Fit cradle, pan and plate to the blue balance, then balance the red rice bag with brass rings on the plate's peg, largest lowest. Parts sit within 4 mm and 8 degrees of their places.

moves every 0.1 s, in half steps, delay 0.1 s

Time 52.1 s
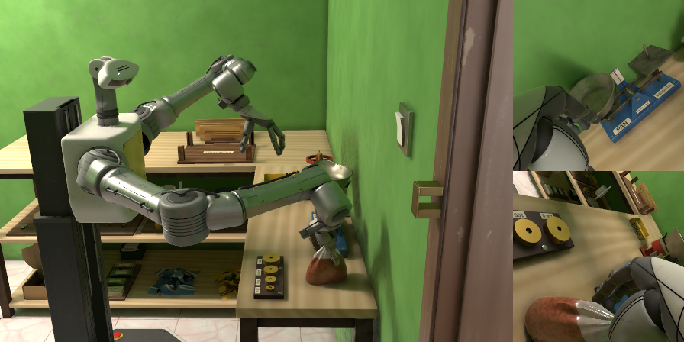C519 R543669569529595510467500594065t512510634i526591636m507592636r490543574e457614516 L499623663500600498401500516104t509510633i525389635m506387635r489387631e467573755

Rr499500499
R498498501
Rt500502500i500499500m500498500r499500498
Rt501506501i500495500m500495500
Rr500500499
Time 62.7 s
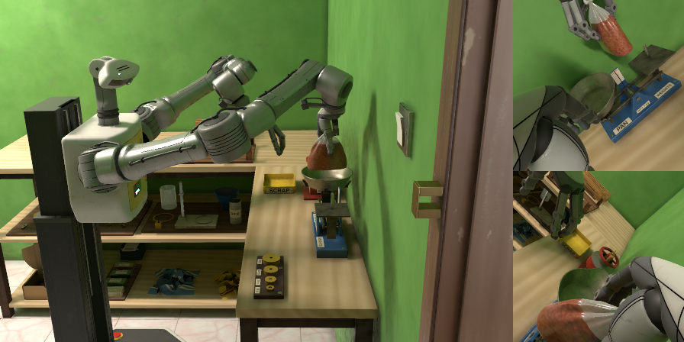C519 R549613633510600500497500600036t514524634i525576635m507576635r489546560e479581557 L499623663500600498401500516104t509510633i525389635m506387635r489387631e467573755

R507526603501512498500t498518496e522510566
R506524599501510498500t498521495i499487497m500490497e521510570
R505520588501508498500t498521495e515510566
R504514563t498521495e511508553
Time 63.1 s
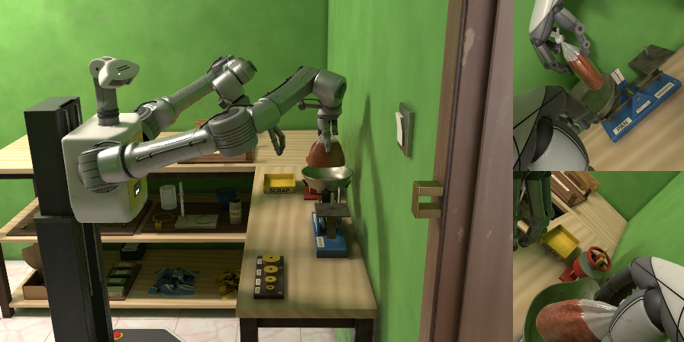C519 R551618654510600499504501600035t514524634i526575635m507575635r489546560e483582572 L499623663500600498401500516104t509510633i525389635m506387635r489387631e467573755

R500508537t498521495m499491498
R500502515t498521495
Rt498521495
Rt498521495
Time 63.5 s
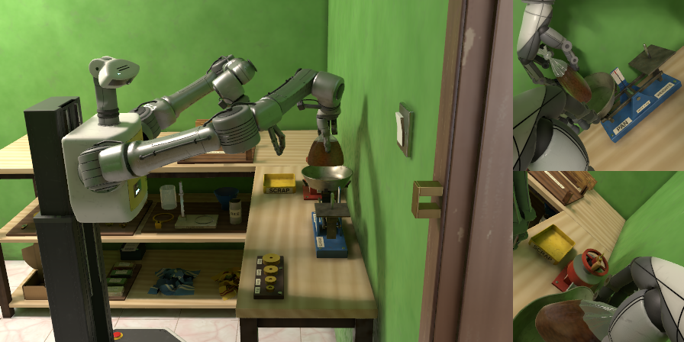C519 R551619658510599499504501600035t514523634i526575635m507575635r489546560e483582576 L499623663500600498401500516104t509510633i525389635m506387635r489387631e467573755

Rt498521495
Rt498521495
Rt498521495
R495496497t498521495
R495496495t498521495
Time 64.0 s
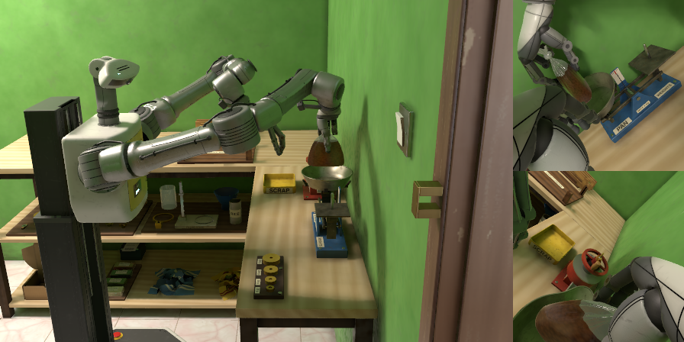C519 R551619658510599499504500600035t514523634i526575635m507575635r489546560e483582576 L499623663500600498401500516104t509510633i525389635m506387635r489387631e467573755

Rt498521495
Rt497521495
Rt497521495
Rt497521495
R497504497t497521495
R499514496t497521494
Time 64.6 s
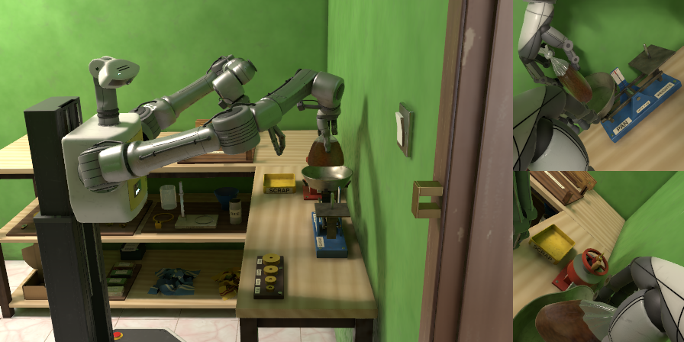C519 R551620657510599499504500600035t514523634i526575635m507575635r489546560e483583575 L499623663500600498401500516104t509510633i525389635m506387635r489387631e467573755

R499528496500502500500t497521494
R499538496t497521495
R499544496t497521495m500491497
R497544497t497521495e503524495
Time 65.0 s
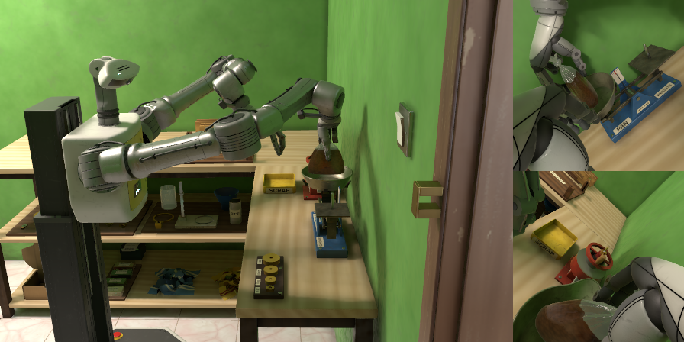C519 R552628656510599499505501600035t514523634i526575635m507575635r489546560e484587573 L499623663500600498401500516104t509510633i525389635m506387635r489387631e467573755

R496538499t497521495e504520499
R496530499t496521495e502520499
R496518499t496521494e502516501
Rt496521494e503510505
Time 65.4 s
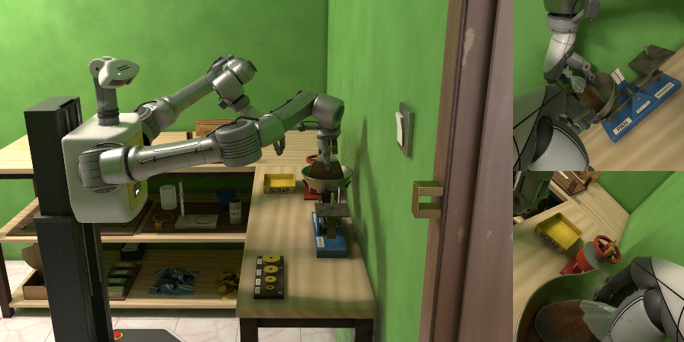C519 R552636657510599499505500600035t514523634i526575635m507575635r489546560e485590572 L499623663500600498401500516104t509510633i525389635m506387635r489387631e467573755

Rt496521494
Rt496521495
Rt496521495
Rt496521495
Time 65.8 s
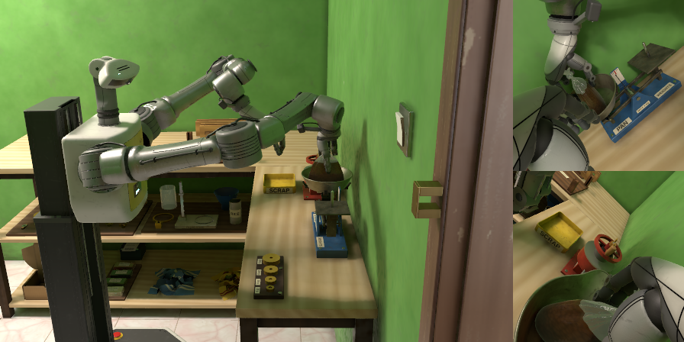C519 R552636657510599499505500600035t514523634i526575635m507575635r489546560e485591572 L499623663500600498401500516104t509510633i525389635m506387635r489387631e467573755

Rt496521495 Lr500509501
Rt496521495 Lr499534496
Rt496521495 Li501498499m501500500r499564470
Rt496521494 Lr500558444
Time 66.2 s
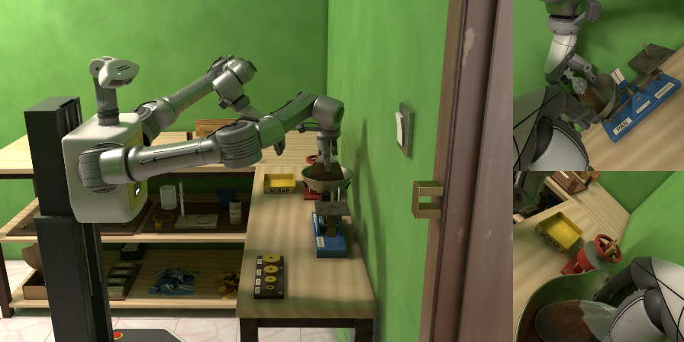C519 R552636657510599499505500600035t514523634i526574635m507575635r489546560e485591572 L499623663500600498401500516104t509510633i525390636m507387635r488440615e467573755

Rt496521494 Lr501532450
Rt496521495 Lr501506470
Rt496521495 Li500496499r501500491
Rt495521495 Lr500499496
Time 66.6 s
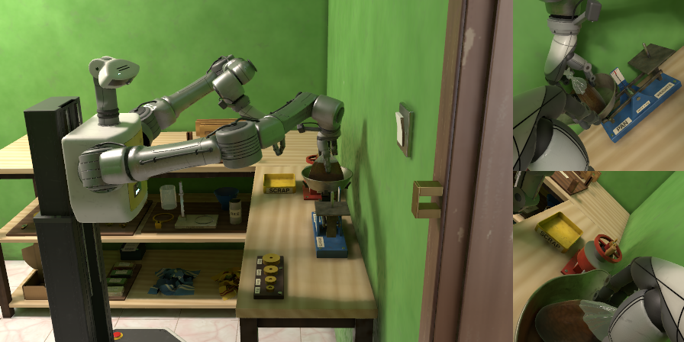C519 R552636657510599499505500600035t514523634i526574635m507575635r489546560e485591572 L499623663500600498401500516104t509510633i525391636m507387635r489457573e467573755

R498498499t497511498i499494499m500496499 L498502493t501495500i500499499m500504500
Rt500501500i500501500m500500501 L499508481t501492501i500505500m500508501
R497496497t500499500m500501500 L500520461500502500500t502489500i500509500m500511500
R497494497i500501500 L502536438t502489500i500510500m500511500
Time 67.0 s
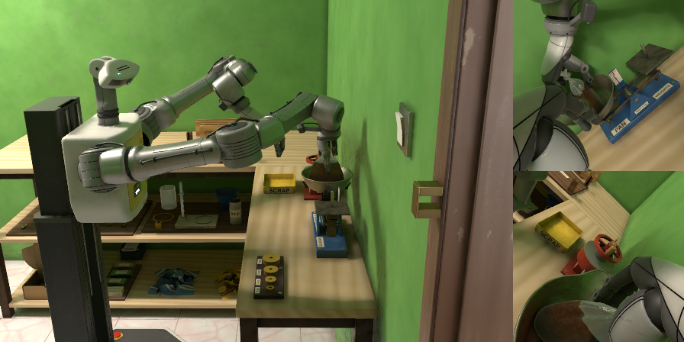C519 R552636657510599499505500600039t514521634i526576635m507577636r489546560e485591572 L500626657499600498401500517087t510500634i525397636m507397635r489456572e470574751

R497488497m500500499 L503548420501504498500t502489500i500510500m500511500
R497480497t500500499i500501500m500501500 L504552410501506498500t502490500i500510500m500511500
R497468497t499496500i500505500m500505500r500500501 L504552408500506500500t501494500i500510500m500510500
R496458499t499492500i500510500m500510500r500498505 L502554407500506500500t501496500i500504500m500505500
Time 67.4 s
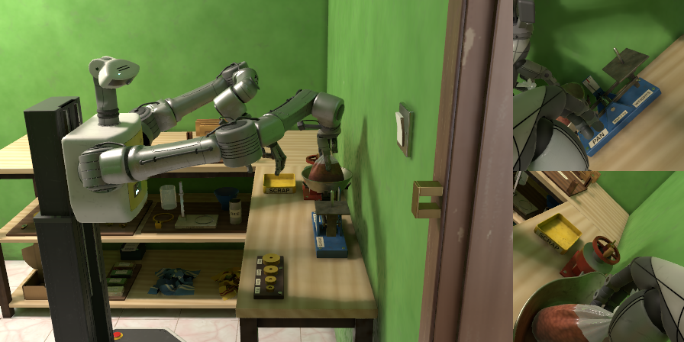C519 R552632656510599499505500600042t514520633i526578636m507579636r489546560e485589572 L501637640499600499402499520065t512489634i525408636m507409635r489456572e481578733

R498448499t498490501i500512500m500512500r501497507e494476515 L502554407501506498500t500497500i500504500m500503500
R498442499t498490500i500512500m500511500r501497507e493472519 L504554408501506498500t500494500m500502500r500500499
R496430501m500507500r500499506e494470523 L506554408499506498500t500499500i500501500m500501500r500501500
R496420501t500497500r500500504e494468529 L506554408499506498500t500497500i500502500m500502500
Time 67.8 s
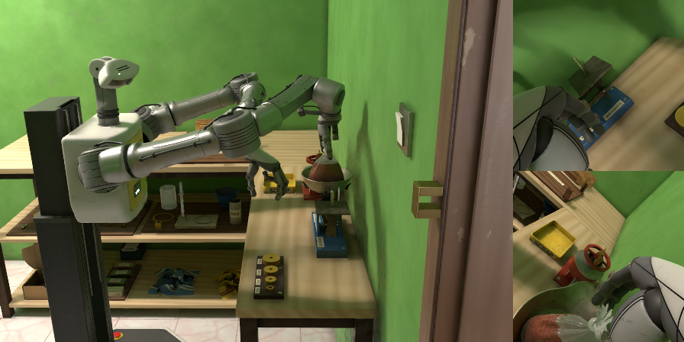C519 R552620656510599499505500600067t512509634i526592636m507592636r490543568e483582575 L503649620499600500403499525057t513485634i525411636m507412635r489456571e488585712

R497424495e493470527 L504554410499506498500t500502500i500501500m499500500
R496442484e492480512 L504554410499506498500t500501500m500499500
R494464459r500500501e492488483 L506552410m500499500
R495480428e490496452 L506548417501504498500
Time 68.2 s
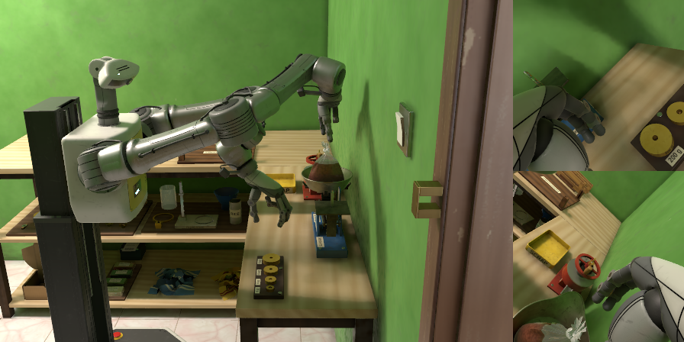C519 R551606650511599499505500600069t512508634i526593636m507593636r489543571e481576575 L505663598500600501404500529058t513486634i525412636m507411635r489457572e490594693

R493494405e488506430 L502540432
R491502394e485512424 L500526452498502499500
R491506394e484514427 L500512477
R492506398e481516433 L500504494
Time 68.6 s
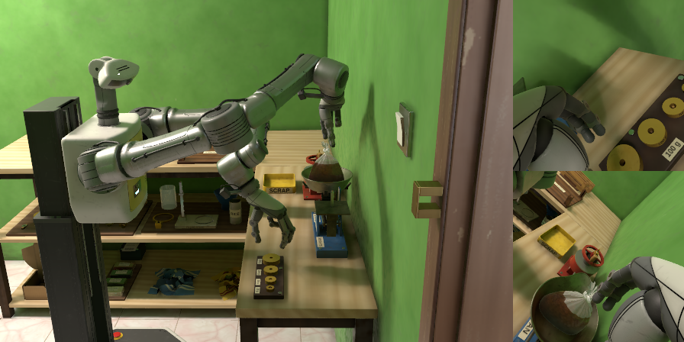C519 R551607629511599500505500600069t512508634i526593636m507593636r489543571e477578557 L505668589500600501405499530058t513486634i525412636m507411635r489457572e489599682

R492506398500500500500e480516437 L499498502
R493508397e477514440
R491508394e479514447
R491506394e480514453
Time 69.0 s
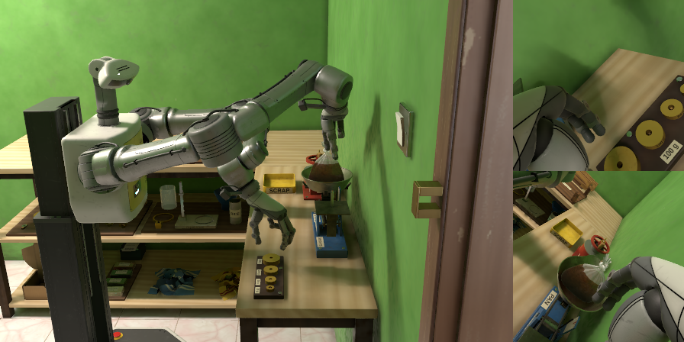C519 R549609603511599500504499600069t512508634i526593636m507593636r489543571e471580542 L505668589500600500405500530058t513486634i525412636m507411635r489457572e489599682

R493508397e482512460
R493508397
R493508397
R493506397
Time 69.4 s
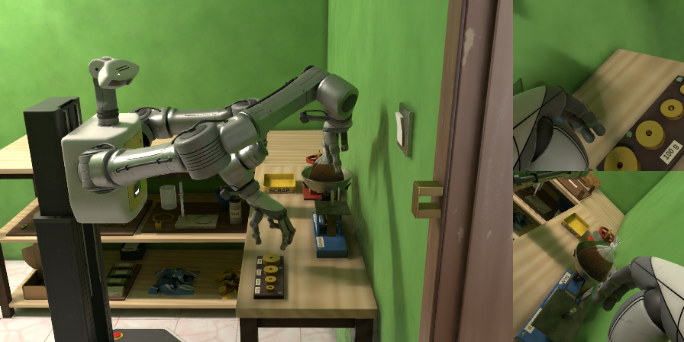C519 R548611583511599500504499600069t512508634i526593636m507593636r489543571e465583531 L505668589500600500405500530058t513486634i525412636m507411635r489457572e489599682

R493506395e485508477
R493506397e488504482
R492506400e493506488
R492506407e498510493
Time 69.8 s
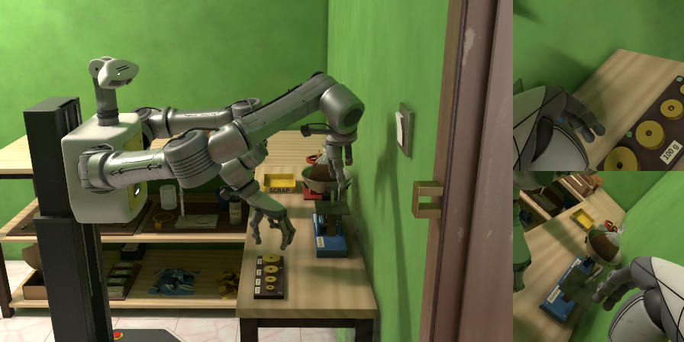C519 R547613559511599500504499600069t512508634i526593636m507593636r489543571e461585525 L505668589500600500405500530058t513486634i525412636m507411635r489457572e489599682

R494504424e502506501
R495502449
R495500474
hold
